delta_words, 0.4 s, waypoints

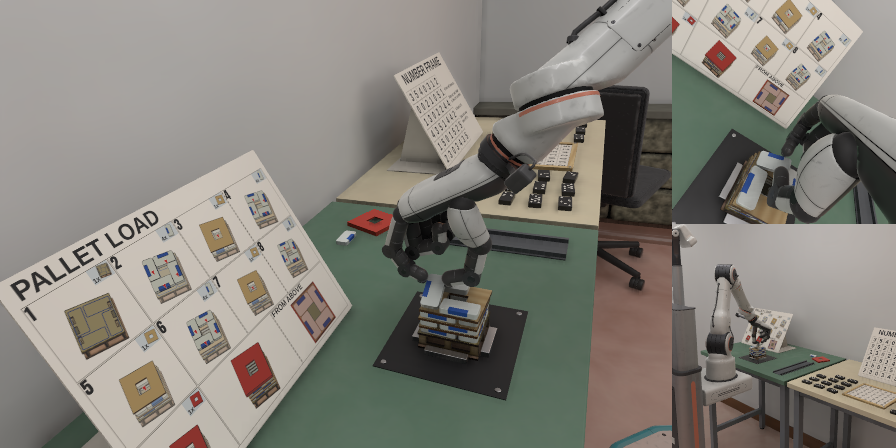R 107 392 619, 0 100 0, -88 -1 47, 9, tips 24 44 155, 26 85 157, 9 65 89, -15 61 79, -31 59 72. Base. Camera 483, -4 42 91, 100 9 0

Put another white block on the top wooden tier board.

R down 11 tipaway 0 close 9t500506498i501494497m500500500r500501499l501500500 B500500500
